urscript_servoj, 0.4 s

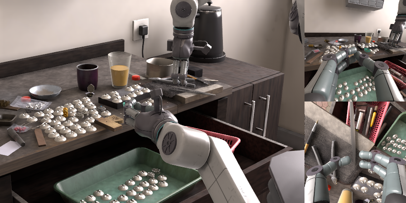R joints 35 121 -51 108 -71 58 96, 378 -587 48, -1 -6 -100, 21 98 -6, 15, tips 0 -17 129, 12 16 131, -12 16 130. L joints 32 11 -66 111 -2 -20 112, 496 -234 105, 44 -90 -2, -90 -44 0, 0, tips 0 5 145, 12 -5 146, -12 -4 146. Torso joints 153. Camera 441 863 540, 2 -93 -36, -100 -3 2
servoj([0.6090, 2.1174, -0.8869, 1.8867, -1.2385, 1.0140, 1.6831]) # right
rq_move(224) # right
set_thumb([0.000, -0.017, 0.129]) # right
set_index([0.012, 0.016, 0.131]) # right
set_middle([-0.012, 0.016, 0.130]) # right
servoj([0.5628, 0.1880, -1.1507, 1.9336, -0.0322, -0.3424, 1.9607]) # left
rq_move(255) # left
set_thumb([0.000, 0.005, 0.145]) # left
set_index([0.012, -0.005, 0.146]) # left
set_middle([-0.012, -0.004, 0.146]) # left
set_torso([0.153])

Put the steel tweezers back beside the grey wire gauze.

servoj([0.6255, 2.0764, -0.9229, 1.8312, -1.1820, 1.0122, 1.6076]) # right
set_index([0.012, 0.016, 0.130]) # right
set_middle([-0.012, 0.015, 0.130]) # right
servoj([0.5615, 0.1883, -1.1501, 1.9348, -0.0331, -0.3428, 1.9606]) # left
set_thumb([0.000, 0.003, 0.144]) # left
set_index([0.012, -0.004, 0.145]) # left
set_middle([-0.012, -0.003, 0.145]) # left
